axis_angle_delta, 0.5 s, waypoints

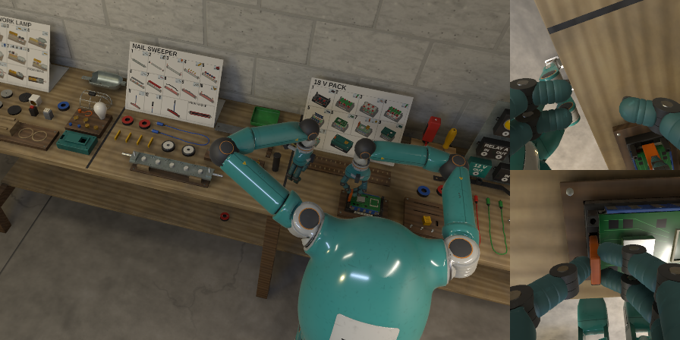R 388 75 95, 0 -3 -100, 1 -100 3, 3, tips 0 -10 145, 12 10 147, -12 10 146. L 343 282 173, 0 0 -100, 93 -37 0, 33, tips 0 26 129, 12 -24 131, -12 -24 131. Base. Camera -785 262 1485, 64 11 -76, 23 -97 6

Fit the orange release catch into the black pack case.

right position: -0.1 0.0 -0.7; rotation: -0.80 -0.12 -0.59 0.8; gripper: 0.0; thumb: 0.0 1.0 -0.5; index: 0.0 -0.9 -0.4; middle: 0.0 -0.8 -0.3
left position: 0.0 0.0 0.0; gripper: 3.4; thumb: 0.0 0.0 0.0; index: 0.0 0.0 0.0; middle: 0.0 0.0 0.0
base: 0.0 0.0 0.0
